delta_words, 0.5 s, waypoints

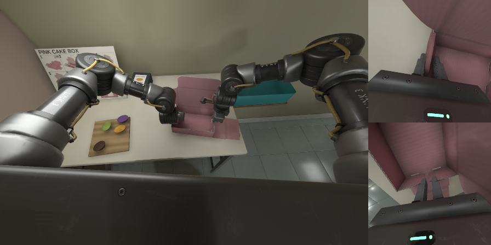R 167 607 372, 1 99 10, 17 -10 98, 13. L -44 641 417, 9 83 54, 99 -1 -15, 22. Base. Head 3 60. Camera 682, 0 87 50, 100 0 0

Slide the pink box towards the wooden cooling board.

R down 8 tipnear 1 open 1 L left 7 down 6 away 2 tipleft 1 close 21 B500500500
